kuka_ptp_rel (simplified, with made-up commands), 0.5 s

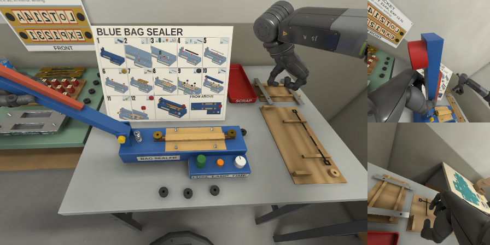R joints 125 32 -125 68 -88 109 -43, 574 -372 108, -2 -2 -100, -37 -93 2, 14, tips 17 25 106, 17 66 108, 7 44 74, -10 40 66, -22 39 59. L joints 98 97 -84 117 164 -36 11, 432 269 243, -3 -98 -17, -100 3 0, 16, tips 15 -25 124, 15 -66 126, 6 -45 62, -10 -43 55, -22 -41 51. Torso joints 171. Base. Head -4 40. Camera 167 -5 446, 63 -5 -77, -7 -100 1

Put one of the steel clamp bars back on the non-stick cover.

R: PTP_REL {A1 -10.78, A2 -10.22, A3 0.23, A4 -25.76, A5 -7.76, A6 -16.30, A7 -27.88}
R: GRIP(14.3)
R: SET_thumb({thumb_x 1.0, thumb_y -0.5, thumb_z 0.7})
R: SET_index({index_x 0.2, index_y 2.1, index_z 0.7})
R: SET_middle({middle_x 0.2, middle_y 0.0, middle_z 1.6})
R: SET_ring({ring_x 0.0, ring_y 1.1, ring_z 0.0})
L: PTP_REL {A1 0.02, A2 0.10, A3 0.07, A4 0.18, A5 -0.09, A6 0.06, A7 0.12}
L: GRIP(1.1)
